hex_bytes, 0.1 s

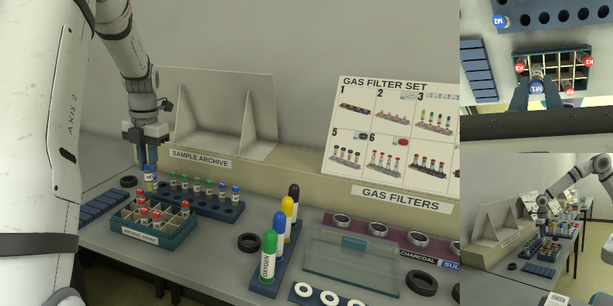R -204 329 714, 0 100 0, 91 0 -41, 21. Camera 486, 1 37 93, 100 -3 0

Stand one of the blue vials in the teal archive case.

80480485B800800800FFF
